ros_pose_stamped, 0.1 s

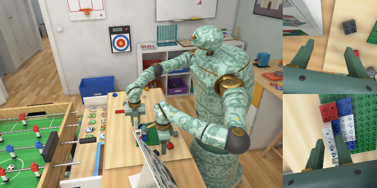R 567 104 94, 0 0 -100, -100 4 0, 23. L 459 322 110, 0 0 -100, -4 -100 0, 60. Base. Camera 603 981 780, -7 -87 -49, -99 11 -4
right_pose: {position: {x: 0.5674, y: 0.1043, z: 0.0937}, orientation: {x: -0.692, y: 0.722, z: 0.000, w: 0.001}}
right_gripper: {position: 0.0232}
left_pose: {position: {x: 0.4593, y: 0.3219, z: 0.1105}, orientation: {x: 1.000, y: -0.022, z: 0.001, w: 0.001}}
left_gripper: {position: 0.0596}
base: {forward: 0.0000, left: 0.0000, turn_left: 0.000}

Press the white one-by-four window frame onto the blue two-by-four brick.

right_pose: {position: {x: 0.5662, y: 0.1050, z: 0.0940}, orientation: {x: -0.692, y: 0.722, z: -0.001, w: 0.002}}
right_gripper: {position: 0.0296}
left_pose: {position: {x: 0.4589, y: 0.3218, z: 0.1112}, orientation: {x: 1.000, y: -0.022, z: 0.002, w: 0.001}}
base: {forward: -0.0001, left: 0.0000, turn_left: 0.000}
